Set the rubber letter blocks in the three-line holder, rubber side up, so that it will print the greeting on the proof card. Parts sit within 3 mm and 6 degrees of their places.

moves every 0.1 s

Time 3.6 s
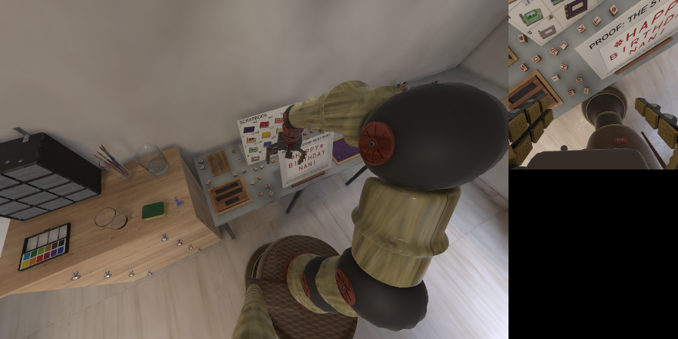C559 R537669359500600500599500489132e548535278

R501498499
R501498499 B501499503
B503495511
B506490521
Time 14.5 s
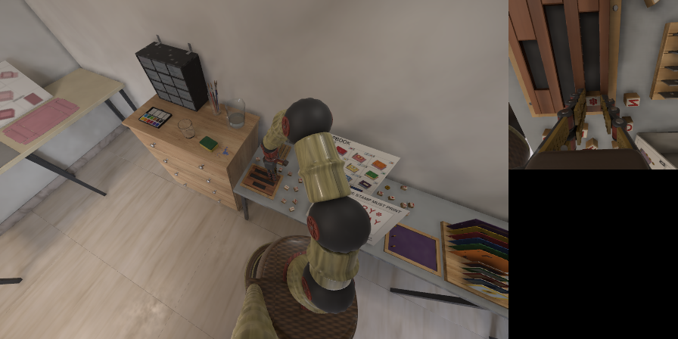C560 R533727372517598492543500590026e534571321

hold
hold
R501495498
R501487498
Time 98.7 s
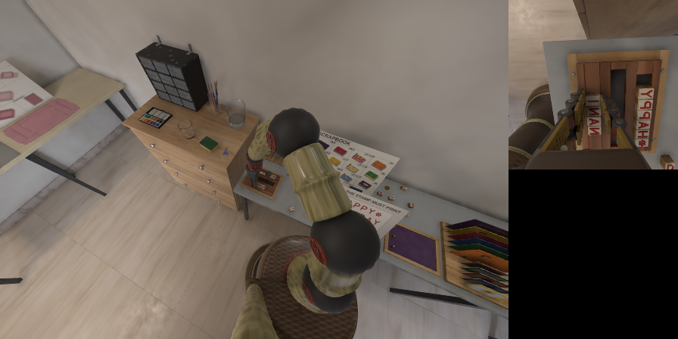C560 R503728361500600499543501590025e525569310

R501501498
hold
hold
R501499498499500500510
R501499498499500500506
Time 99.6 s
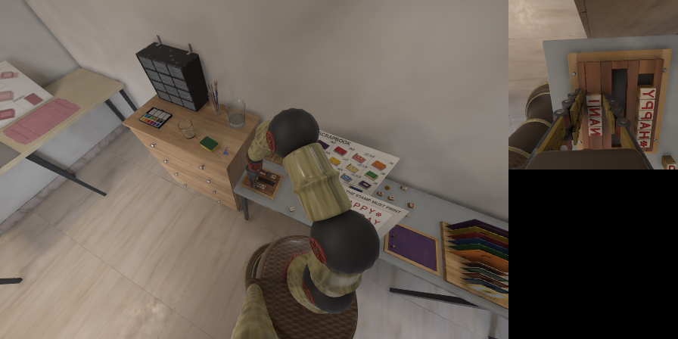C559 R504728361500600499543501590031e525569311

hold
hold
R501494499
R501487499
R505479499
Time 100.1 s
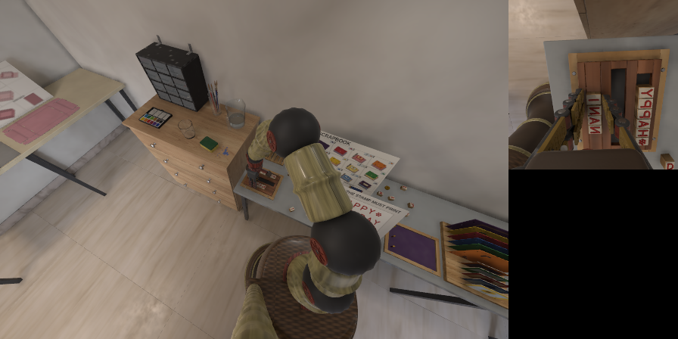C560 R504726360500600499543501590031e525568309

R514475500
R529475500
R546479499500499500500
R557484498500498500500
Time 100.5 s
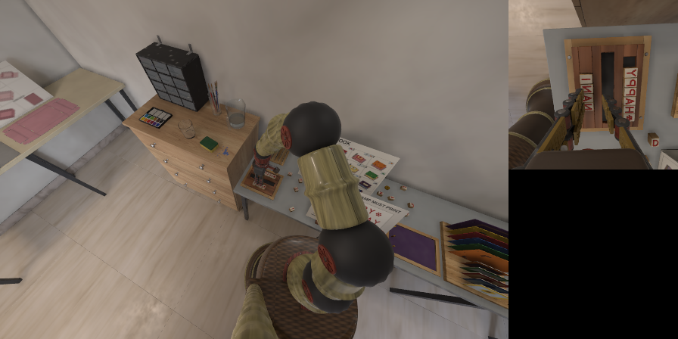C559 R515717361499600499542501591031e534561305

R563489497500497501500
R565493497501497501500
R566495498501497500500
R566496497500497500500
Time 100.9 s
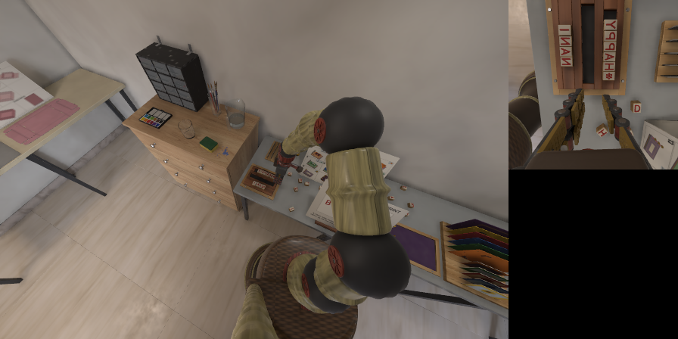C559 R538714360497600500539501592031e548557303

R566497499500498500500
R567497501
R567496503
R567495502
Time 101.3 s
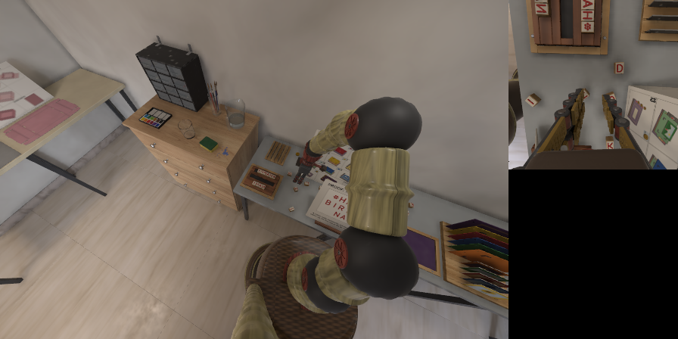C559 R565713361496600500536501593031e563557303

R566496496500500498500
R565497488500499497500
R564498481500497497500
R562500477500496498500
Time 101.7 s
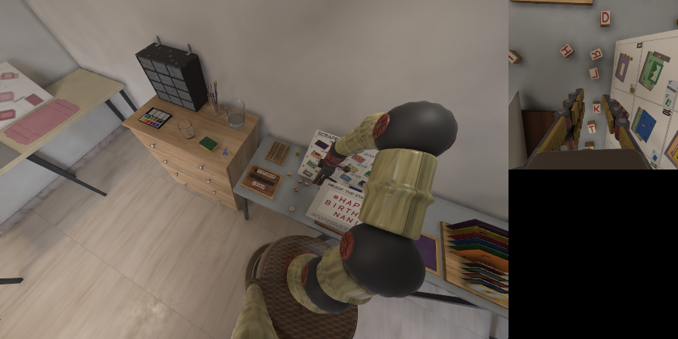C560 R595712357498600500535501594031e576557300

R561502474499496498500
R559505472499495498500
R557508470500495498500
R550513471500495498500
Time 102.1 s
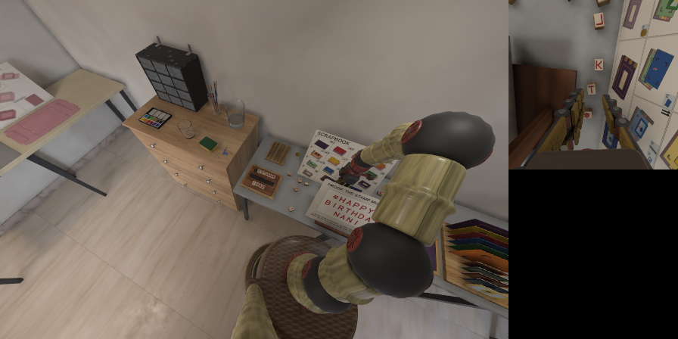C559 R617714348498600500529501596031e589559296

R539518475500495498500
R524521482499496498500
R511519490
R502513496
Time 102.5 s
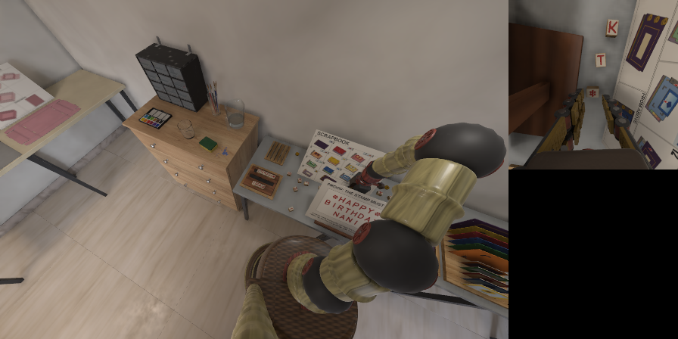C559 R631722339499600499523501597031e597565296

R499505499
hold
hold
hold
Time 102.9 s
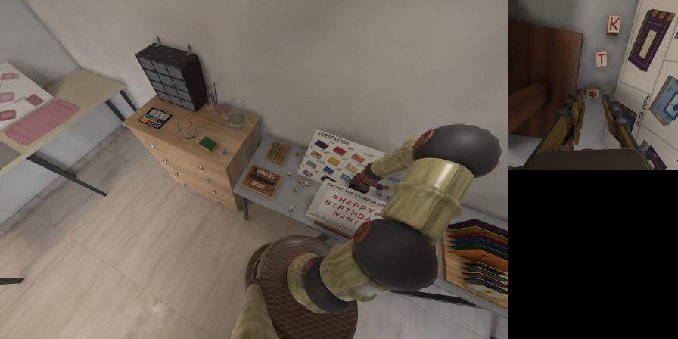C559 R632724339500600499523501597031e598566296

R499499499
hold
R497499499
hold
hold
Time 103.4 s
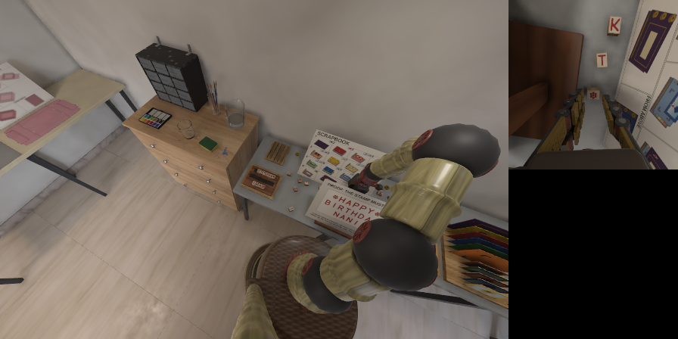C559 R632725339500600499523501597031e598566296

hold
R499501501499503501500
R499504502497506501500
R499507501
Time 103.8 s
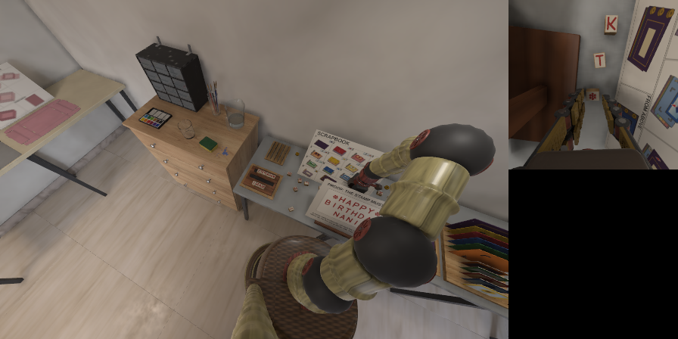C559 R632726340499600497528504596031e598568298

R498509499
R498508498
R499506498500500500500
R499504499
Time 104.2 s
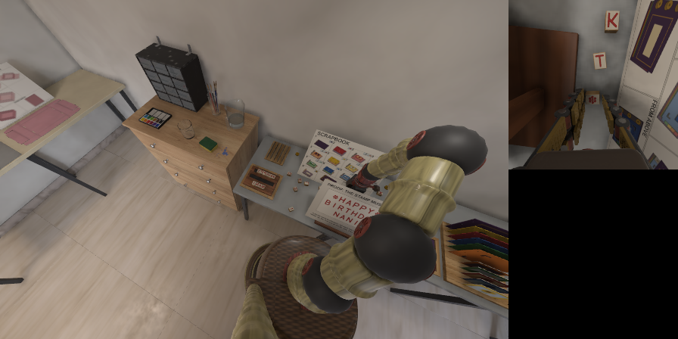C559 R631730339499600496528504596031e599570300

R499503499500500500489
hold
hold
hold
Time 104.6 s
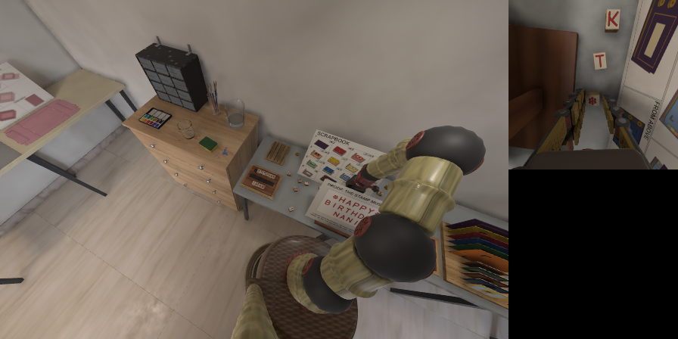C559 R631731339499600496528504596031e600571300

hold
hold
hold
hold
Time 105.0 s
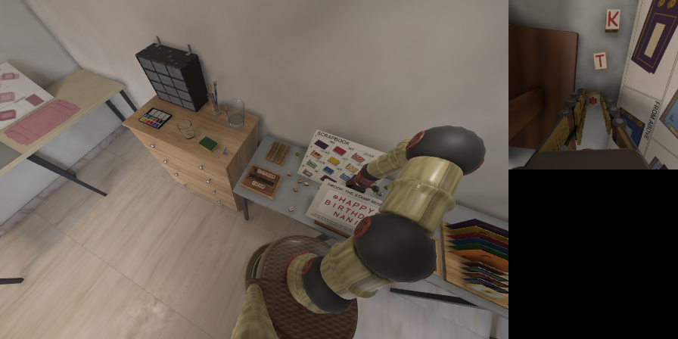C559 R631731339499600496528504596025e600571300

R499497499
R499492500
R498485501
R491482505500501500500
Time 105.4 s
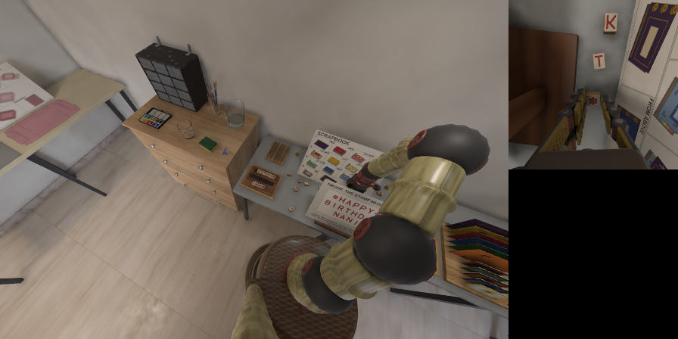C559 R631728340499600496528504596025e599569299

R482482509
R468482517499501499500
R456481523499502498500
R447483526
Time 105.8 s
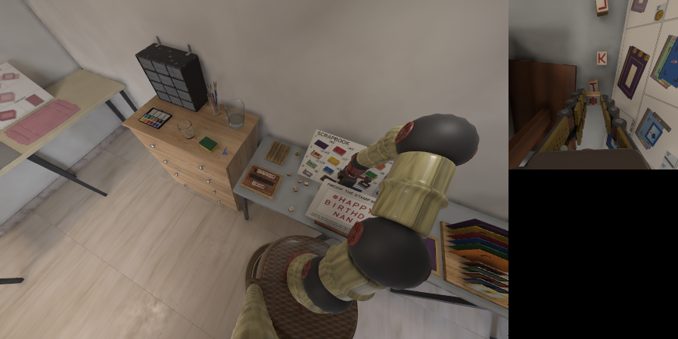C559 R619721346501600495530504595025e589564301

R442486525500502500500
R440489524500502500500
R439491523500502501500
R438493522501502502500
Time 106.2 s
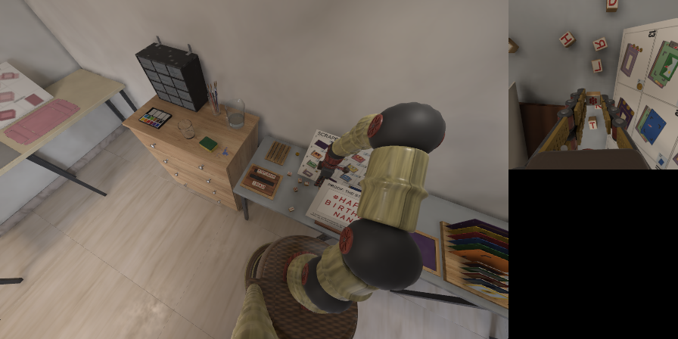C559 R592716358502600495533504594025e574561304

R438494522501502502500
R438495521501502502500
R437496521501501503500
R437496520501501503500
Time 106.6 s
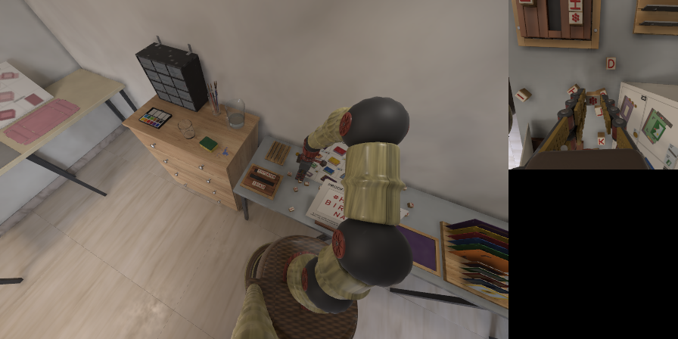C559 R569715366501600496535504593025e561561308

R438495520501502503500
R439495520501502502500
R439495520500503502500
R438495521500503501500
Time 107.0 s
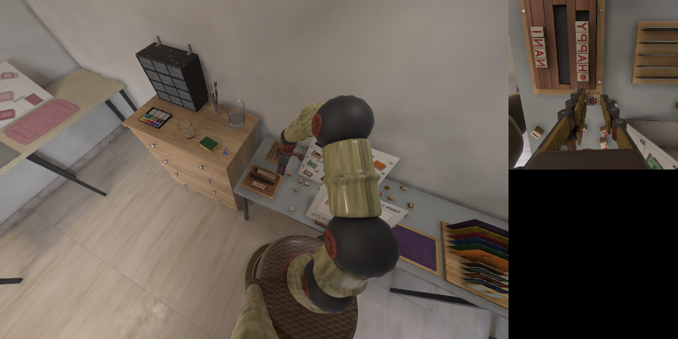C560 R539713375500600496539504592025e548562311

R438496521500503501500
R439500519501503501500
R442503517501503502500
R452510511
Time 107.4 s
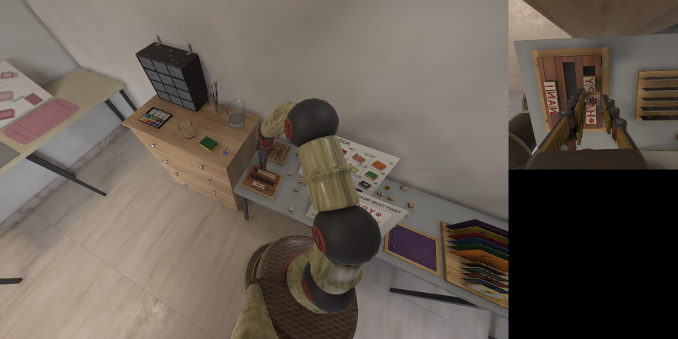C560 R514714383499600496543504590025e535567315

R464514507501501502500
R480516502
R493514500
R500509500
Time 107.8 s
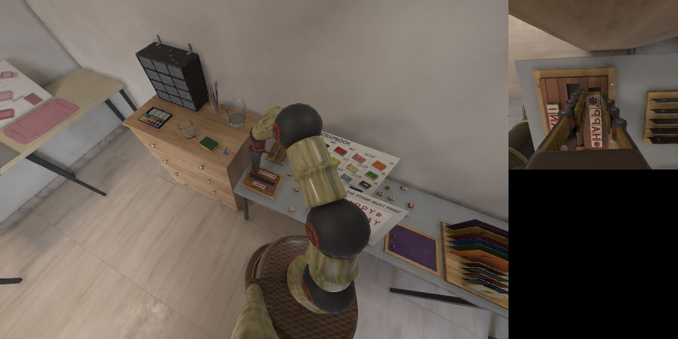C560 R507721384498600497543504590025e529573318

hold
hold
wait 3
R502498499
R503497499
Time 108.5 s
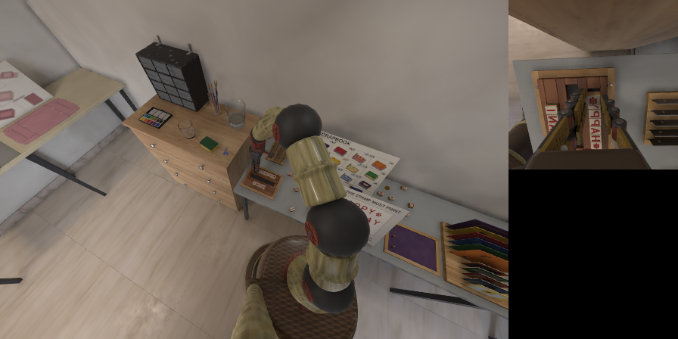C560 R507721384498600497543504590025e529574319

hold
hold
hold
hold
R500499499499501500500
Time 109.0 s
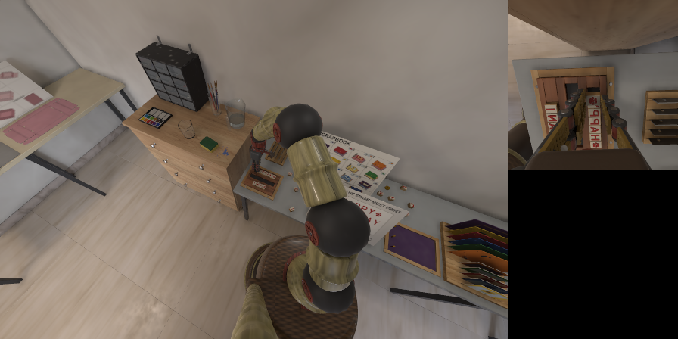C560 R507721384498600497543504590025e529573319

R499500499
R499502499
R500503498
R501504498
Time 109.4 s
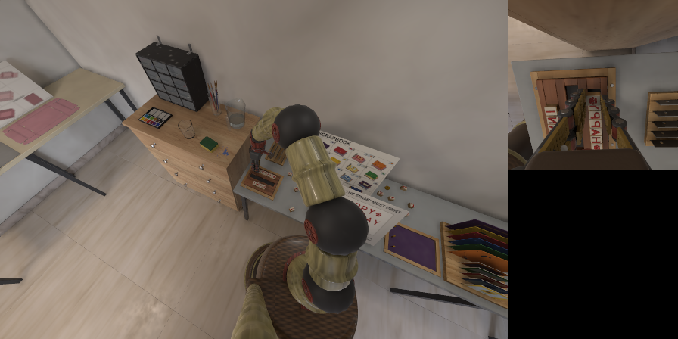C560 R506723384498600496544505590025e529575320

R501504498
R501504499
R501504499
R501504499
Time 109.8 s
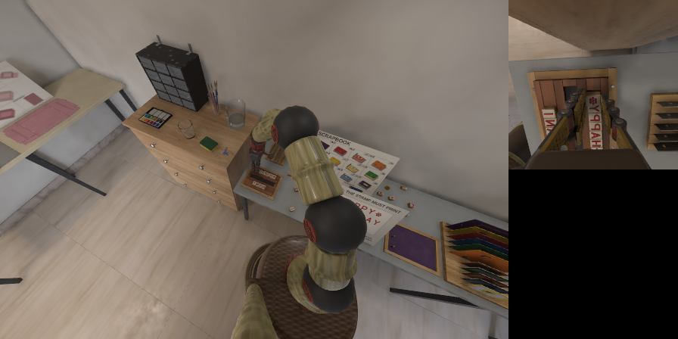C560 R506725384498600496544505590025e529576321

R501504499
R500504499
R501504498
R501503498
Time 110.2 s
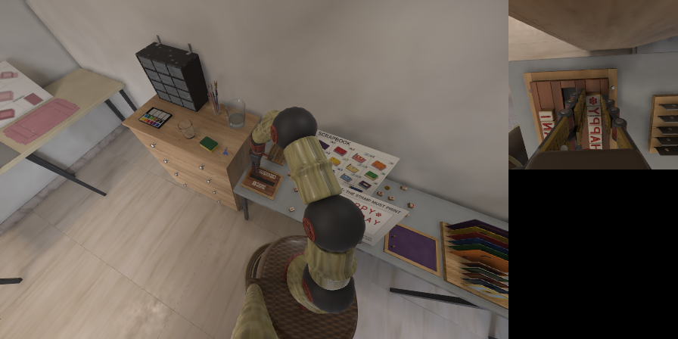C560 R506727384498600496544505590025e528578322

R501500498
R501499498
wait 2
R501499498500500500510
R501499498500500500506
hold
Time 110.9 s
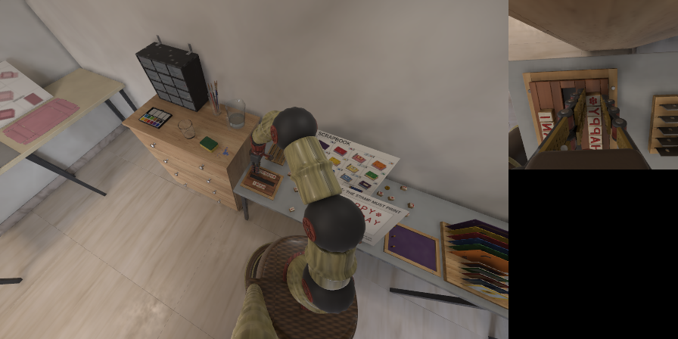C560 R507728384498600496544504590025e528578322

hold
hold
hold
R500494500
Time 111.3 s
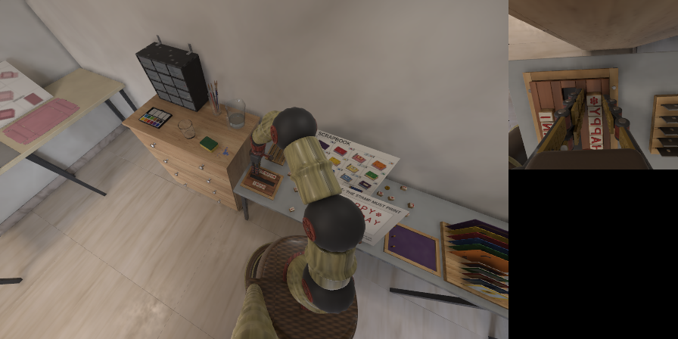C560 R507728384498600496544505590031e528578322

R500487500
R504480498500500500507
R512475495
R525474491500501500500
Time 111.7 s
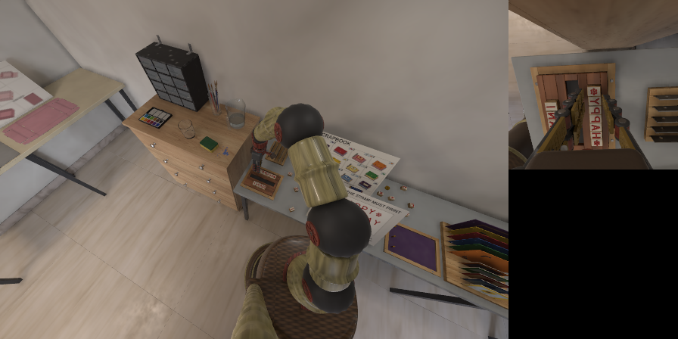C560 R510720383498600496544504590031e530573319

R541475488
R555482484500502500500
R562489483500503500500
R564495483500503499500
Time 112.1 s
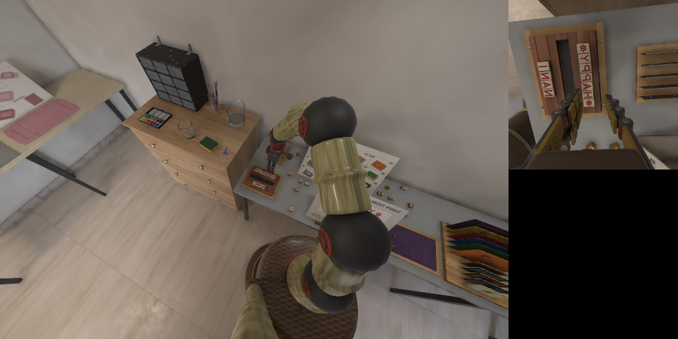C560 R532714377497600497547504588038e542564313

R564498483500503499500
R564501482500503499500
R564501481500503498500
R565502480500503498500
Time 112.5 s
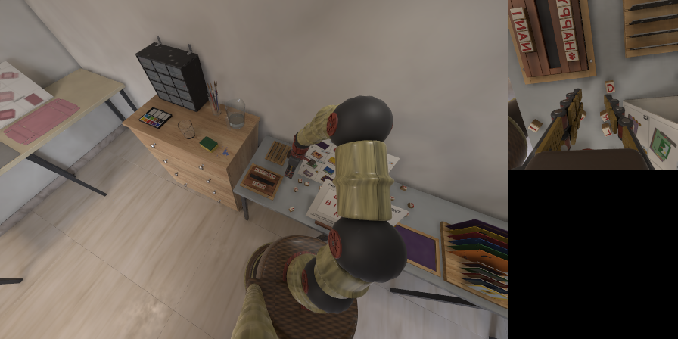C560 R555714371498600497550504586038e555561309

R564502480
R564502478499503499500
R564501478500503498500
R563501478500503498500
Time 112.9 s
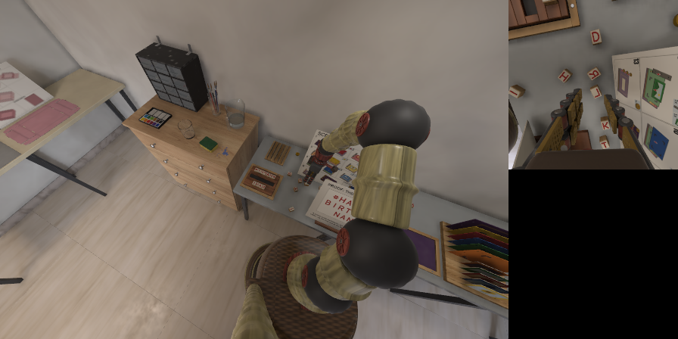C560 R582715363498600497554503584038e569560306

R563500476500503499500
R562499475500503499500
R562499474500502499500
R561498473500502499500
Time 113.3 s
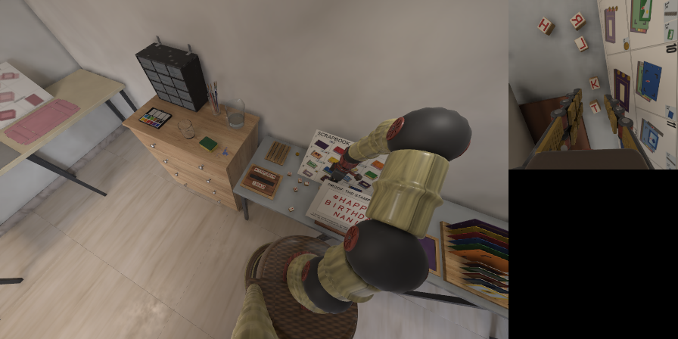C559 R611716352498600498557503582038e583561301

R561498473500503499500
R561497473501503499500
R561497474501503499500
R562497474500503499500
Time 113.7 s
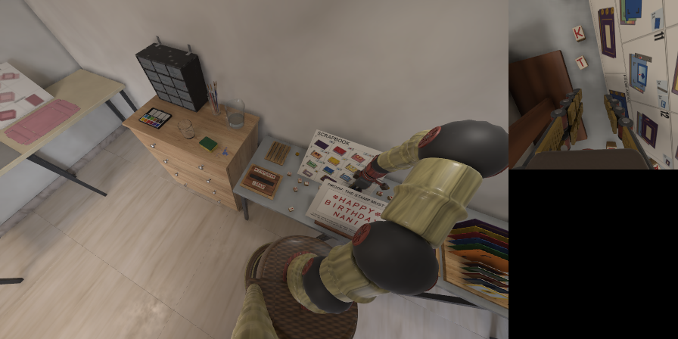C559 R636715341497600500561502580038e596562294

R561499474500503499500
R561500475500504499500
R560502475500504498500
R555506476500504498500
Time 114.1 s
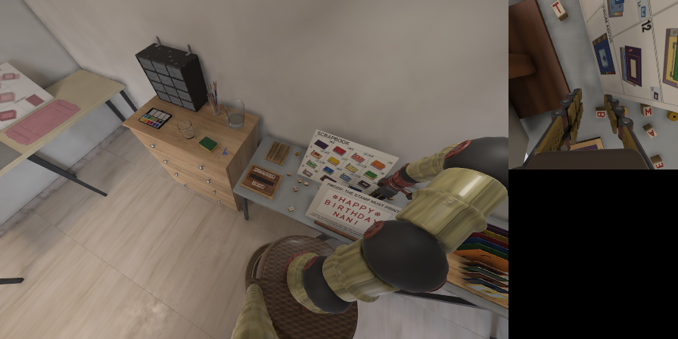C559 R658716332497600500564502577038e609566288

R544513479500505498500
R531516485499504497500
R516517492
R505513497500501498500
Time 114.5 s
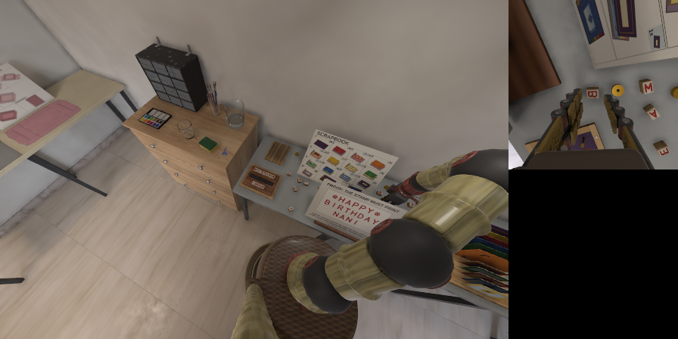C559 R672723326499600499568501574038e617573287

R500507499
hold
hold
hold
hold
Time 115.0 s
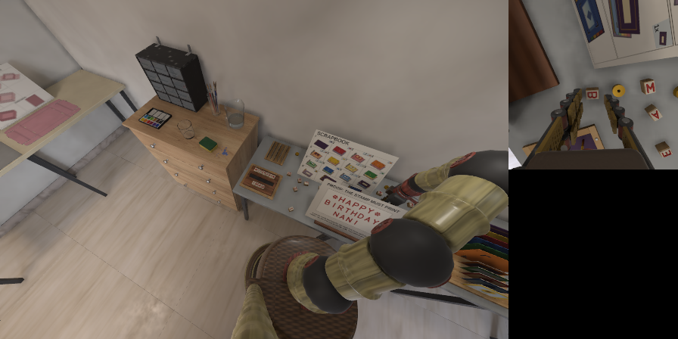C559 R673724326500600500568500573038e619574287

hold
R497498500
hold
hold
hold
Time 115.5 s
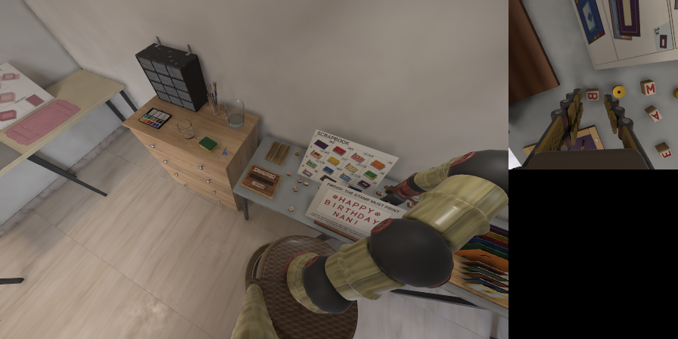C559 R672724326500600500568500573038e618574287

R499503499
R499509498
R499512498
R499511499
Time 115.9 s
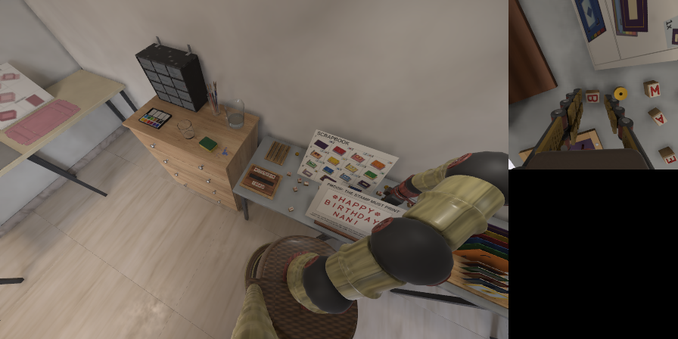C559 R672729326500600500568500573038e620576288

R498509499
R498506499500500500482
R499502499
hold
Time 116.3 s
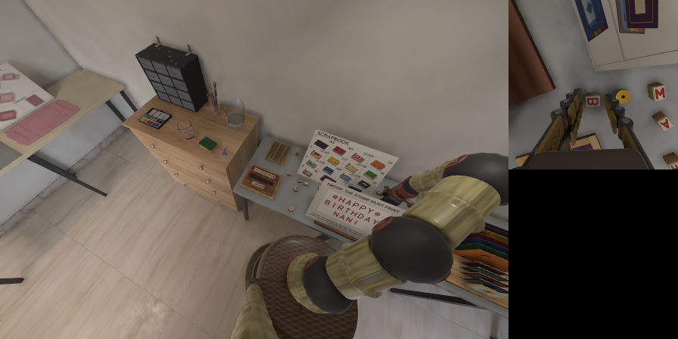C559 R672731326500600500568501573038e621579289

hold
hold
hold
hold
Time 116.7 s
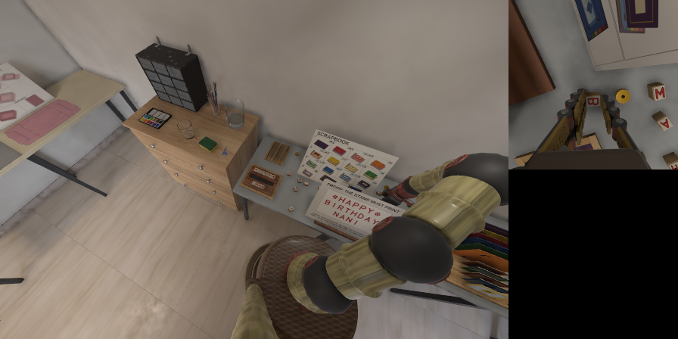C559 R672731326500600500568501573026e621579289

hold
R499497499
R499490499
R497481500500501499500
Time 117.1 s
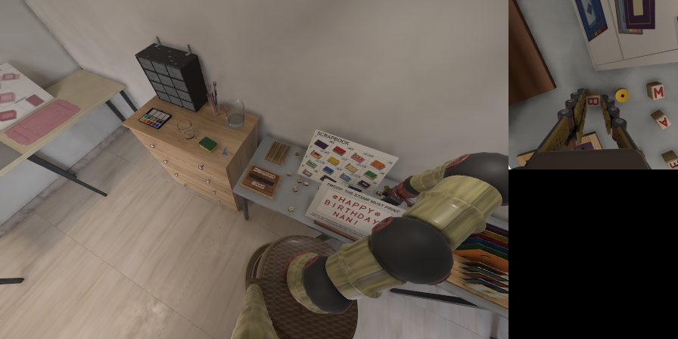C559 R672729325500600500568500573025e620578288

R491472503499505498500
R482468506498511498500
R469467512497517498500
R457471518497522499500
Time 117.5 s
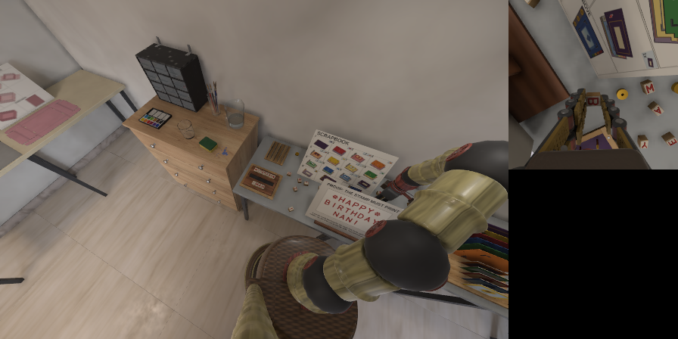C559 R665718329503600497578500562025e611568288

R450477522497525499500
R447483523498526500500
R446487523499526500500
R446489523500526501500
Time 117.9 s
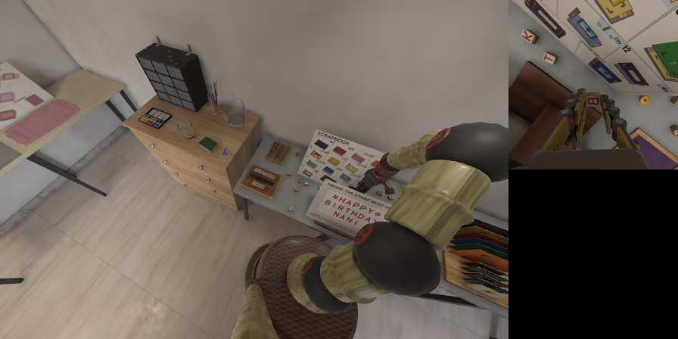C559 R641710339503600493597499525025e598561292

R446491523500527501500
R445492523500528501500
R445494522500528501500
R445495521501528501500
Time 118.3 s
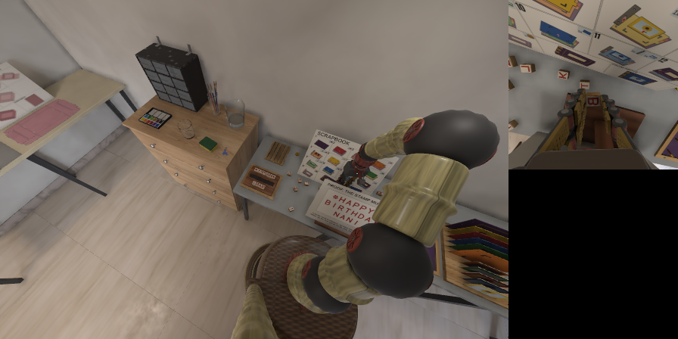C559 R619708349500600492599499485025e587558296

R445498519501529501500
R445498518501530501500
R445500517501531501500
R446501515502532500500
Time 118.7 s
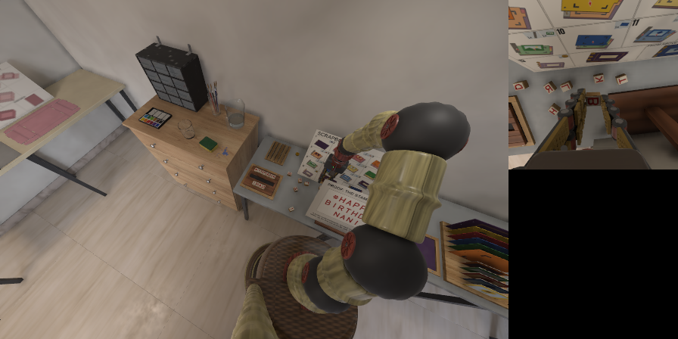C559 R596708356498600494583499444025e576556299

R446503512501533500500
R447504510501533501500
R447505509501533502500
R446506508500532502500
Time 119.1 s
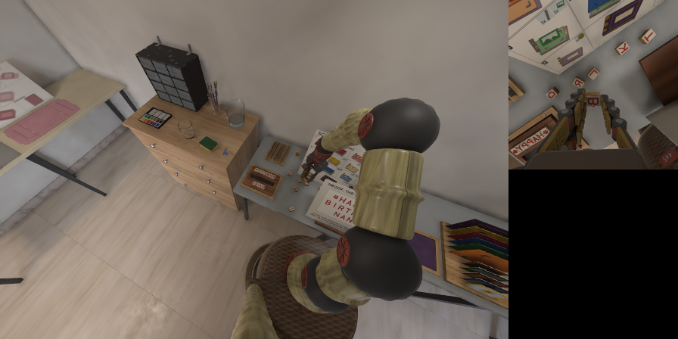C559 R574710360496600497548499412025e566556301

R445507506500531502500
R445508504501531502500
R446508502501532500500
R447508499501533499500
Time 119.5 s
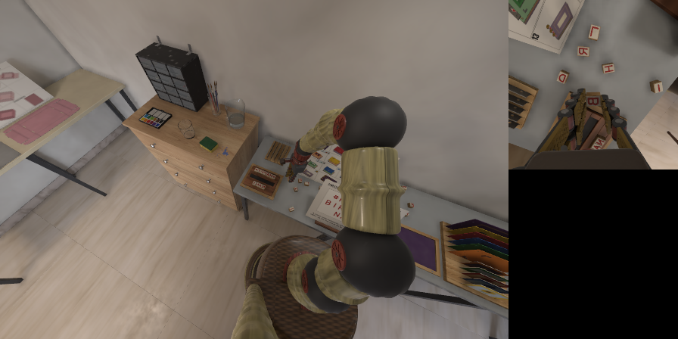C559 R551714362495600499504499400025e555557304

R449509497500533498500
R453509496500532497500
R461508497500527497500
R471508498500520498500
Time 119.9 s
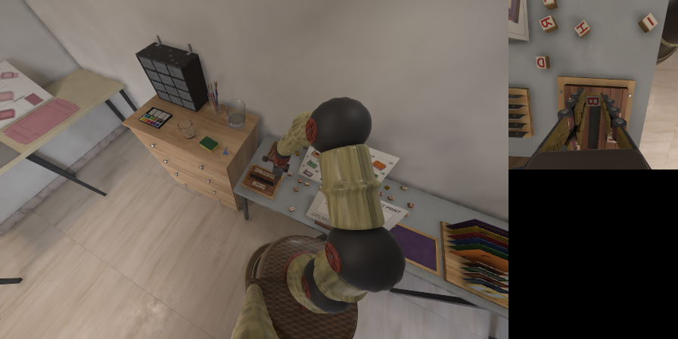C559 R535717361500600500466500406025e543559306

R484509498500512500500
R494510498
R500507499500502501500
hold
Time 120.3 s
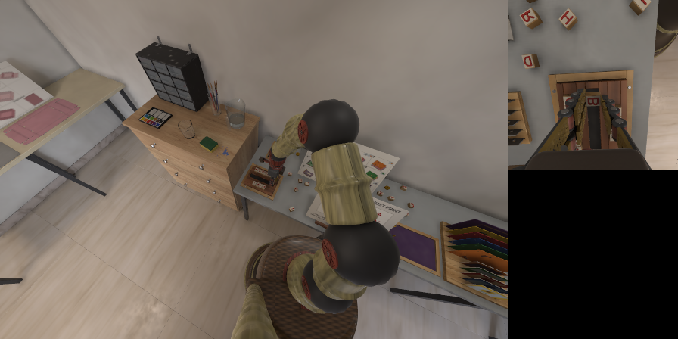C560 R530722360500600500455500410025e540562308

hold
hold
hold
R501498499
R502498498
